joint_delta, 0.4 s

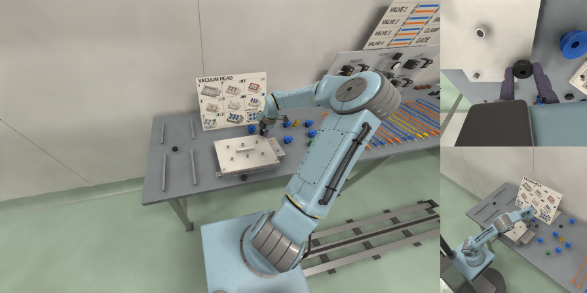R joints 55 41 49 104 -55 63 -108, 524 -184 79, 0 1 -100, 98 22 0, 29. Torso joints 499. Base. Camera 17 168 624, 65 -14 -75, -21 -98 0

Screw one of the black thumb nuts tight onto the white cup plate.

R446467423508577457897492
